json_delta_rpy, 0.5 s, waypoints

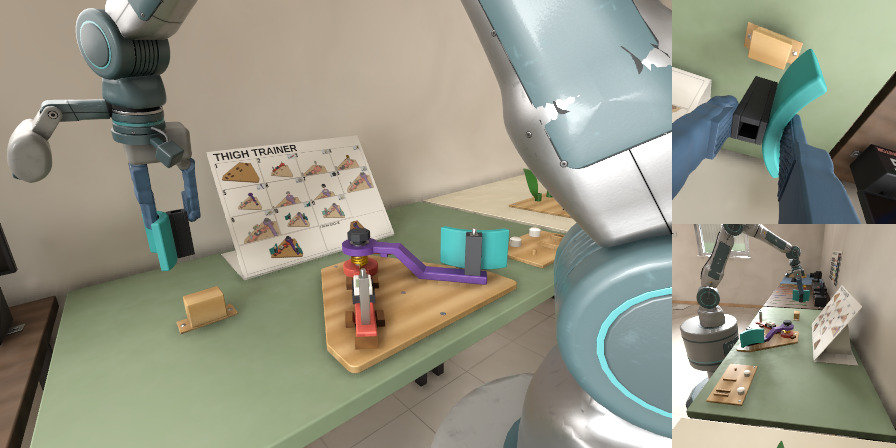R 478 399 185, 26 10 -96, -33 94 1, 42. Base. Camera -110 261 321, 93 -24 -29, -27 -96 -7

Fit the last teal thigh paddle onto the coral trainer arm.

{"arm": {"position": {"x": -97.9, "y": -157.2, "z": 19.5}, "rotation": {"roll": -0.5, "pitch": 0.2, "yaw": -20.9}, "grip": 0.36}, "base": {"forward": -0.1, "left": 0.1, "turn_left": 0.0}}
